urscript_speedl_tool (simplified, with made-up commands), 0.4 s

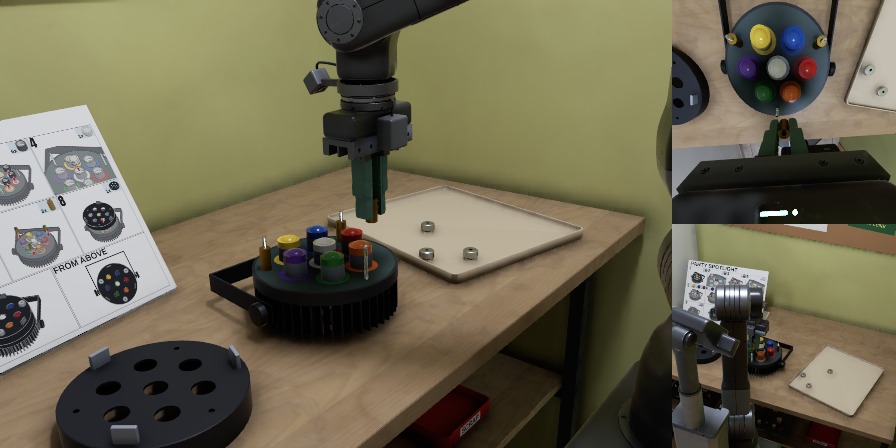R 32 252 752, 0 100 1, 66 -1 75, 14. Base. Camera 414, -1 34 94, 100 4 0

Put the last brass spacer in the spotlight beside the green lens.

speedl(in_tool([-0.002, -0.029, 0.046, 0.00, 0.00, 0.02]), a=5)
rq_move(255)
set_base([0.000, 0.000, 0.000])
